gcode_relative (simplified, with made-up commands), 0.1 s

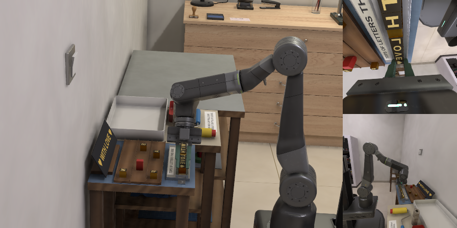R 439 -1 840, 1 55 -84, -100 1 0, 21. Base. Camera 453 1638 1711, 2 -92 -39, -100 -4 4

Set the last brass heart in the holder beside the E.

G91 G1 X0.0 Y0.0 Z0.0 A0.0 B0.0 C0.0 S33.1
